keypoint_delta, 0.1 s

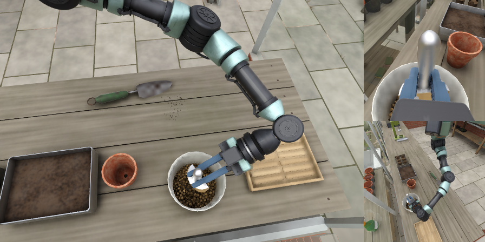R 42 532 102, -79 51 -34, -41 -2 91, 17. Camera 693, 2 90 44, 100 -2 0

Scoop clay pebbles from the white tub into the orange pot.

R507492503493500517506500487
